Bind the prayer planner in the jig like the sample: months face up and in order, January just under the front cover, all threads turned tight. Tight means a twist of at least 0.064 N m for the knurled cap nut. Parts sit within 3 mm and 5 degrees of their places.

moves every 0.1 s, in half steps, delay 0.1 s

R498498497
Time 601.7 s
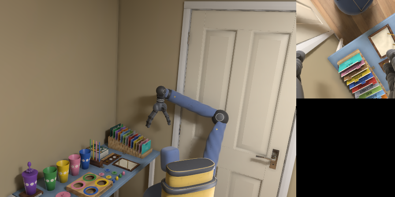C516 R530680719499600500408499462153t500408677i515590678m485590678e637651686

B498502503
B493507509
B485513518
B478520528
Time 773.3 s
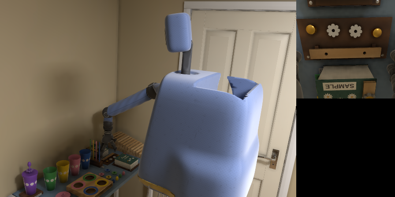C516 R430754727499600500444499417153t500403673i515596674m485597675e518610694

R502504496
hold
hold
hold
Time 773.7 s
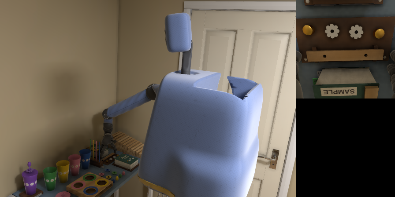C516 R430757727499600500444499417153t500403673i515596674m485597675e518611693

Rt500508503i500493503m500491503
Rt500511503i500490503m500487503
Rt500510502i500491503
Rt500504501i500491502m500493501
Ri500493501m500495500
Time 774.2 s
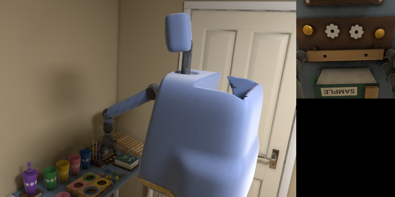C516 R430757727499600500443499418153t500411676i515589677m485587677e518611693

Rt500502500m500497500
Rt500503500
Rt500500501m500499500
Rt500502501i500496501m500496501
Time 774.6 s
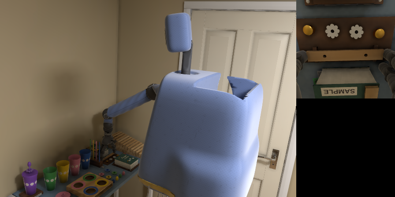C516 R430757727499600500443499418145t500414677i515582678m485580678e518611693

Rt500506503i500493502m500494502
Rt500506502i500494502
Rt500507502i500493502m500495501
Rt500507501
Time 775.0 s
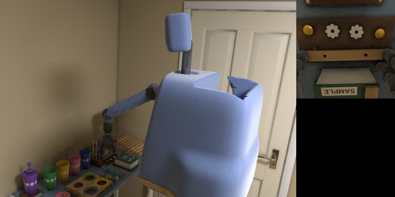C516 R430756727499600500443500418142t500415678i515581678m485576679e518611693

Rt500506501
Rt500506501i500491502
R502484496500502500500t500505501i500493501
R504458495500508500500t500504501i500494501m500501499
R516440484500528500500t500502501i500495501m500502499
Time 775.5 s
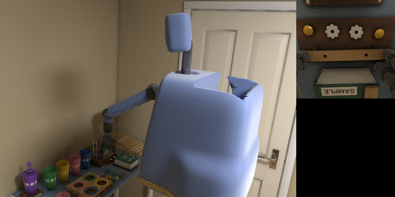C516 R431756727500600500443500418139t500416677i515582678m485573680e518610694

R537436468499558498500t500501500i500495501m500503499
R553440456499578498500t500501500i500496501
R564452447499582498500t500501500m500502500e584496522
R573464438497580499500m500502500e583496520
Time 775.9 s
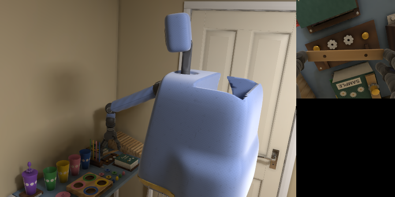C516 R438743722500600500416500446141t500415677i515581678m485575679e532606699

R577474433497580499500i500497501
R580480434497580499500
R577488438496580498500t500501500
R569494443497580499500i500498500e562506504
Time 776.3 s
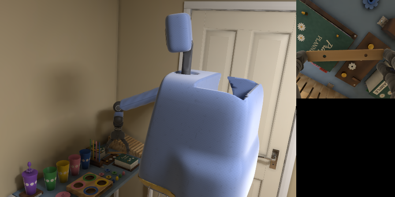C516 R454737708499600500400499504142t500414676i515581678m485577679e553605703

R556500452497568499500i500497501e549504502
R539502467497548499500t500502501e534510499
R523504480499528498500
R507500489499512498500
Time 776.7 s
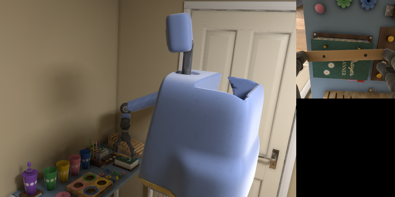C516 R466737699499600500415499552143t500414676i515581678m485577679e566606704

Rt500503501
Ri500496501m500499500
Rt500504501m500498500
R501502497i500495501
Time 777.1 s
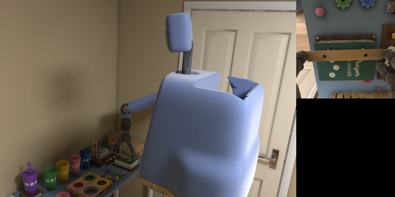C516 R467738698499600499418500557142t500414677i515581678m485577679e566607703

R498508497
R497514495t500502501i500496501
R497516495502500499500m500501500
R497510495
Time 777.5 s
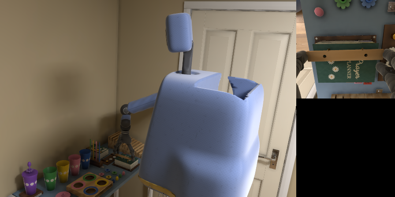C516 R467740697499600499418500557141t500415677i515581678m485575679e565608703

Rt500502500i500497500
hold
R501496497501500502500
Rm500501500
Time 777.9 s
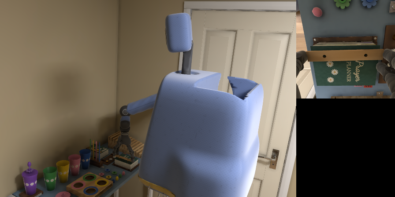C516 R466742697500600500418500557142t500414676i515581678m485576679e564609703

hold
R501500497502500499500
R501504497t500501501
R501506497
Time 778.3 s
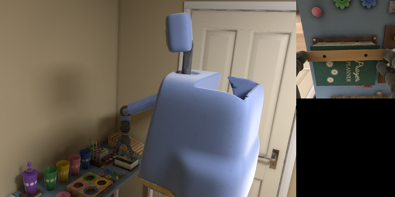C516 R466742697499600501418499557142t500414676i515581677m485577679e564609703

R501506497
R501508497
R501510497
R502506496
